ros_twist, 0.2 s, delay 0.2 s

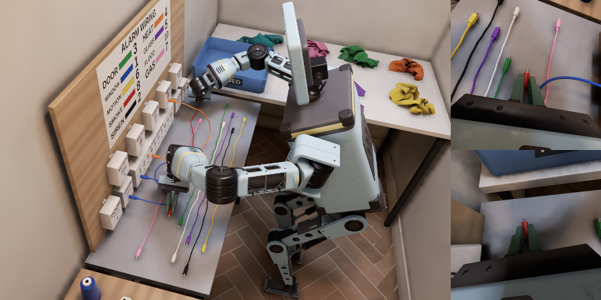R 632 -359 825, 10 -63 -77, -99 -15 0, 11. L 547 361 829, -6 64 -76, 100 9 0, 11. Base. Camera 248 1186 1975, 11 -72 -69, -97 -22 9

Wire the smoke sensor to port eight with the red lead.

right_twist: {linear: {x: -0.151, y: 0.078, z: 0.089}, angular: {x: -0.01, y: 0.00, z: 0.50}}
right_gripper: {position: 0.000}
left_twist: {linear: {x: 0.027, y: -0.039, z: 0.141}, angular: {x: 0.01, y: 0.00, z: -0.44}}
left_gripper: {position: 0.000}
cmd_vel: {linear: {x: 0.000, y: 0.000}, angular: {z: 0.00}}
